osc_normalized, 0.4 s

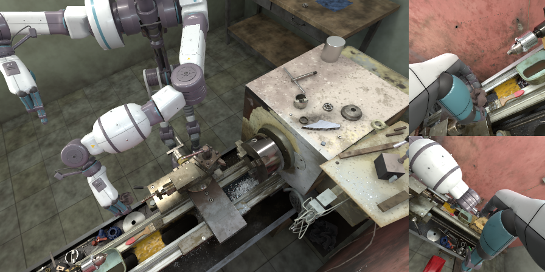R 501 -399 767, 6 -14 -99, 94 34 1, 76, tips 21 -8 154, 21 123 155, 9 54 93. L 762 -247 460, 0 15 -99, -91 -41 -6, 47, tips 21 -23 153, 30 -90 154, 6 -90 155. Camera 1152 65 1342, -57 6 -82, 21 98 -8

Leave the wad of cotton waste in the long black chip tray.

[0.000, 0.000, 0.000, 0.000, 0.000, 0.000, -0.28, 0.000, 0.000, 0.000, 0.000, 0.000, 0.000, 0.000, 0.000, 0.000, -0.196, -0.243, -0.473, 0.114, 0.094, -0.415, 0.46, 0.000, 0.000, 0.000, 0.000, 0.000, 0.000, 0.000, 0.000, 0.000]
